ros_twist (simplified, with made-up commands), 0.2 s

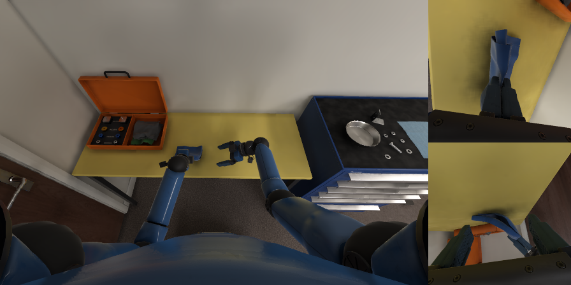R 545 -32 62, 6 82 -57, -100 7 0, 91. L 534 142 76, 60 0 -80, 80 0 60, 6. Base. Head 0 57. Camera 100 0 887, 54 0 -84, 0 -100 0

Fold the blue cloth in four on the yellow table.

right_twist: {linear: {x: 0.001, y: 0.000, z: -0.002}, angular: {x: 0.00, y: 0.00, z: 0.00}}
right_gripper: {position: 0.091}
left_twist: {linear: {x: -0.053, y: -0.001, z: -0.045}, angular: {x: 0.00, y: -0.45, z: 0.00}}
left_gripper: {position: 0.005}
cmd_vel: {linear: {x: 0.000, y: 0.000}, angular: {z: 0.00}}
head: {pan: 0.00, tilt: 0.00}
